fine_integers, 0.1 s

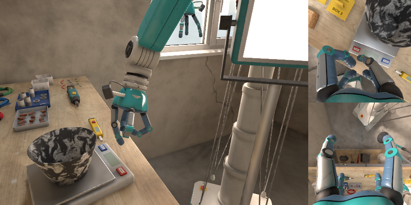R 347 68 1188, 0 0 -100, 0 100 0, 126, tips 0 -73 123, 72 0 123, 0 72 123, -72 0 123. L 379 628 979, 9 42 -90, 85 44 29, 6, tips 0 0 123, 19 0 91, 0 -19 91, -19 0 91. Camera 179 1003 1254, 28 -88 -39, -95 -31 1
34715,6849,118814,24,-31400,-1,12610,0,-7254,12323,7236,0,12329,0,7236,12329,-7236,0,12329,37863,62787,97934,-14601,-25528,-6334,616,0,8,12305,1913,0,9091,0,-1948,9074,-1913,0,9091

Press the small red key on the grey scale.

34735,6857,118803,19,-31405,-2,12610,0,-7253,12323,7235,0,12329,0,7235,12329,-7235,0,12329,37294,64804,94724,-14385,-25130,-6088,570,0,-40,12369,1924,0,9084,0,-1890,9127,-1924,0,9084
